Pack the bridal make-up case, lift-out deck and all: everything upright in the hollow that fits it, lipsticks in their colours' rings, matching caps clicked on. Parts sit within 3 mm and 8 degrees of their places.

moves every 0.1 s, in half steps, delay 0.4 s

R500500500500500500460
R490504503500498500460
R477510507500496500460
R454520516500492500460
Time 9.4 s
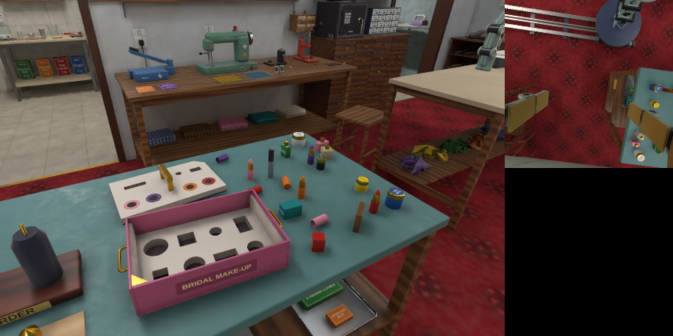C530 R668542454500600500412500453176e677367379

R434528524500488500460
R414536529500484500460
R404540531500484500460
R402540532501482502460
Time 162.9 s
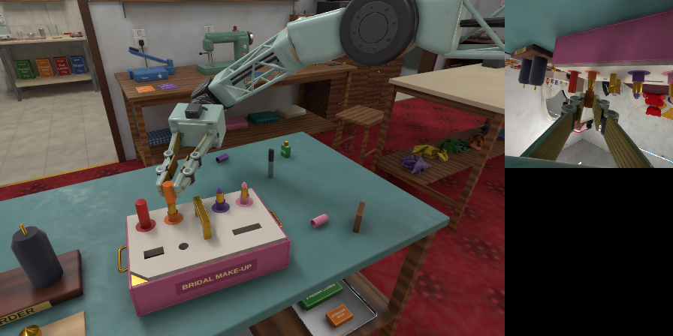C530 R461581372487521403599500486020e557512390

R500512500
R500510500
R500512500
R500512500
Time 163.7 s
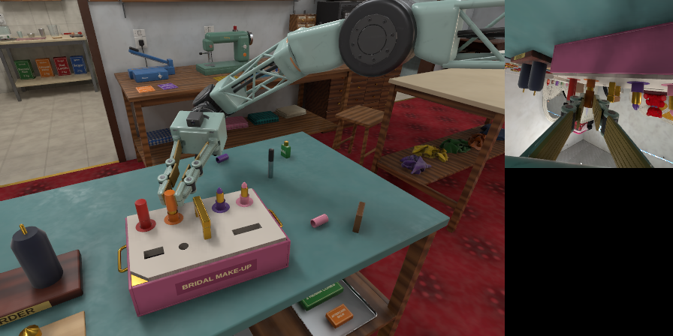C530 R461587372486522403599500486020e558517389

R500518500
R500502500500500500500
R499500498502500499500
hold
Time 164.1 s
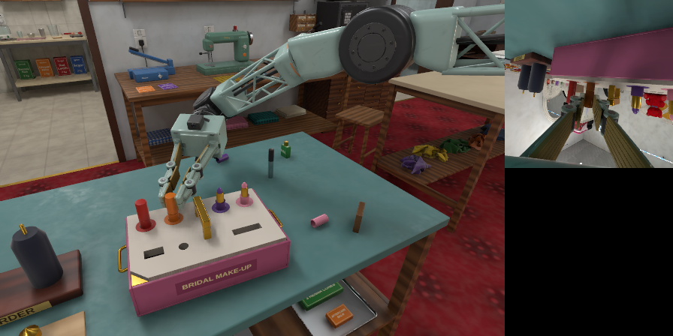C530 R461588372486521403599500486020e558520389

R500502500
hold
hold
R500500500
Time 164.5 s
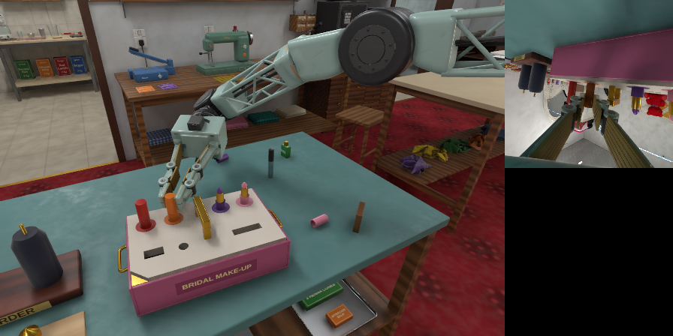C530 R461588372486521403599500486020e558519389

hold
hold
hold
hold
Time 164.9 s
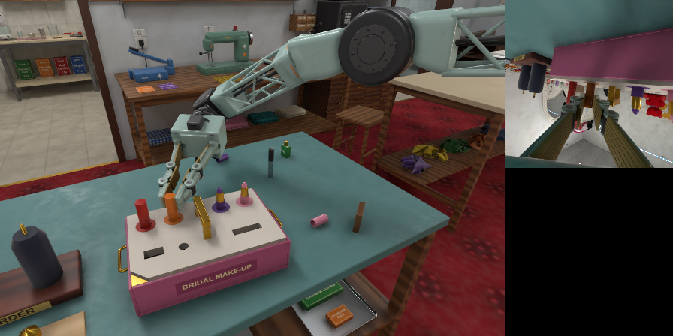C530 R461588372486521403599500486020e558519389

R500500500500500500510
R500500500500500500509
hold
hold
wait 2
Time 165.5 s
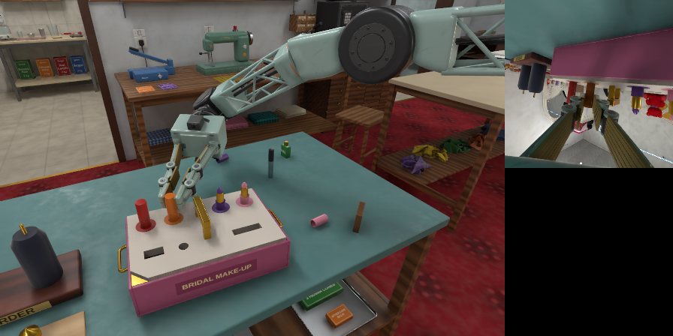C530 R461588372486521403599500486022e558519389

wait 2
R500486500502500499500
R500468500
R500450500
R501444506
R504452527507504496500
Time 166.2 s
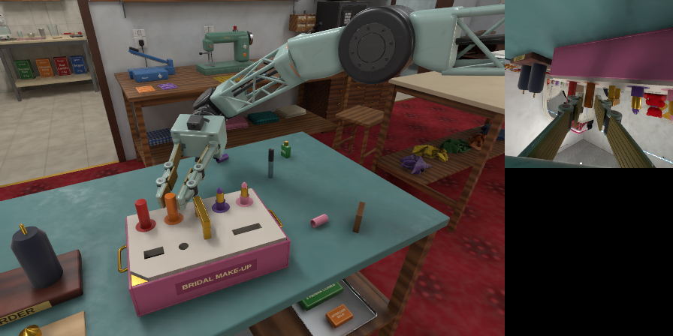C530 R461588372486521403599500486029e558517389

R508470552513508494500
R514492580518512491500
R517512599521516488500
R519518607522518487500
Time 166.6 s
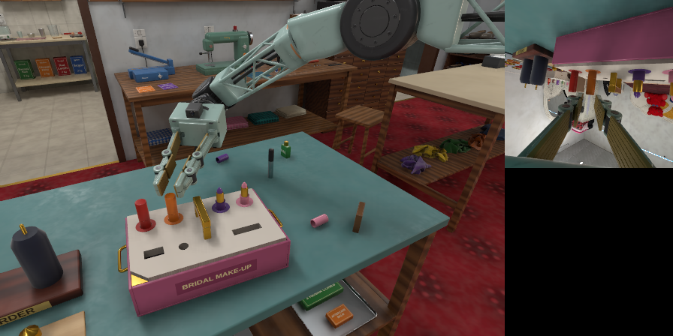C530 R461577373485522404599500485029e558504391

R517526607525520488500
R516530606525520488500
R516530606525520488500
R516532606525522488500
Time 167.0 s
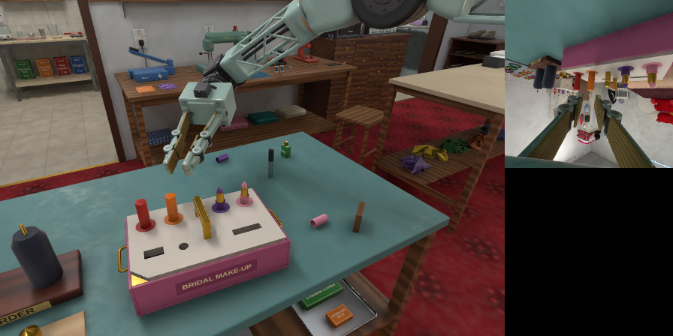C530 R465577394477537410596494473029e565496399

R516530606526522490500
R517532607526522490500
R517534607526522490500
R516534606526522490500
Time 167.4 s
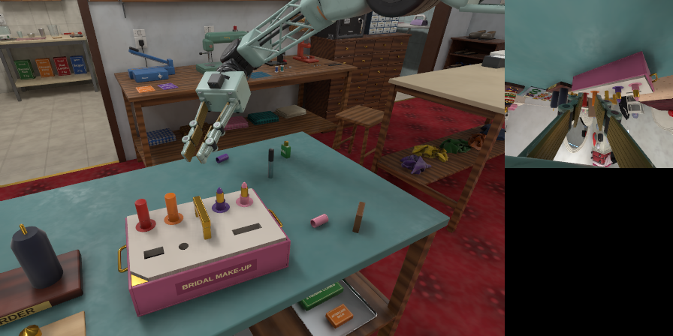C530 R468583414470551419591491460029e572493406

R514536607527522491500
R514538602525522492500
R513538596523522493500
R511538581522518494500
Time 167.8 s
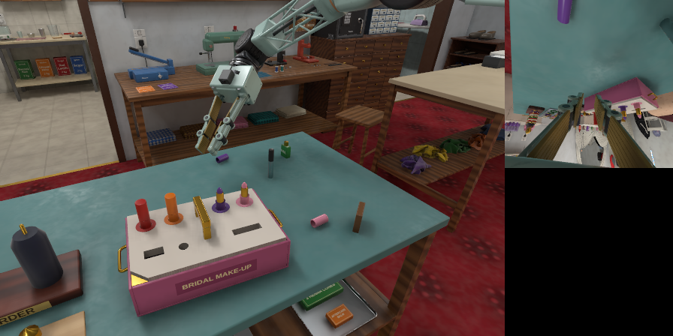C530 R473590436463565434583492446029e578491412

R508536563518514496500
R504530540513510496500
R500522522508508498500
R498514510
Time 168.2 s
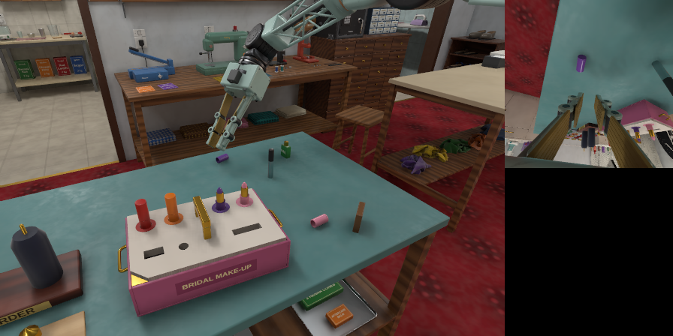C530 R477598460459577451574497432029e583493416

hold
hold
R499500498502500499500
R500502500502500499505
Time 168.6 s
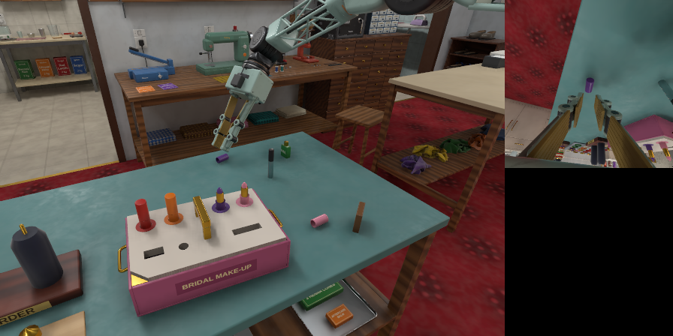C530 R477603465458580457570499429029e584494417

R500510500
R500520500
R500532500
R500534500
